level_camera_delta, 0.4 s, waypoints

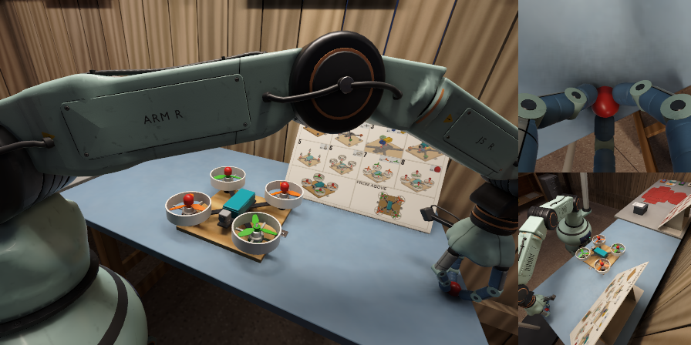R 412 386 326, 1 100 -1, 100 -1 4, 18, tips 0 -15 146, 14 8 146, -16 9 147. Base. Camera 406, 3 45 90, 100 -7 0

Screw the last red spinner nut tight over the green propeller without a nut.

R481453504500471500485t500515493i482490489m519489489
